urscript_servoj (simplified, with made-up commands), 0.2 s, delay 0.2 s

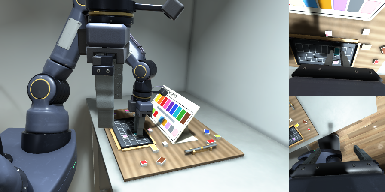R joints -37 -2 -14 97 -19 93 23, 340 -200 288, 0 0 -100, 0 -100 0, 110. L joints -6 23 1 116 -24 50 44, 380 183 44, -7 -3 -100, 33 -94 0, 23. Torso joints 430. Base. Camera 385 -518 406, 2 95 -31, 100 -1 4
right: servoj([-0.6382, -0.0293, -0.2413, 1.6879, -0.3292, 1.6209, 0.4041])
right: rq_move(0)
left: servoj([-0.1110, 0.4005, 0.0125, 2.0205, -0.4136, 0.8807, 0.7666])
left: rq_move(201)
set_torso([0.430])
set_base([0.000, 0.000, 0.0000])

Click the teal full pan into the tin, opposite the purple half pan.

right: servoj([-0.6375, -0.0277, -0.2421, 1.6874, -0.3289, 1.6195, 0.4030])
left: servoj([-0.1503, 0.3713, -0.0086, 2.0757, -0.4852, 0.8050, 0.8405])
set_base([0.000, 0.000, -0.0002])
